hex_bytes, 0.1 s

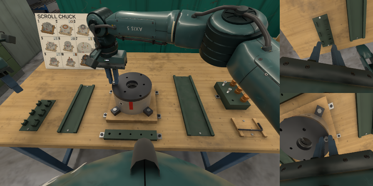R -103 327 373, 0 100 0, -99 0 13, 12. L -432 304 312, 0 100 1, 86 1 -52, 29. Base. Head 2 47. Camera 1331, 0 73 68, 100 0 0

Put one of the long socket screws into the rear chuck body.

7F98018018057FEAD7FFB800800800800800800BD1800800800800800
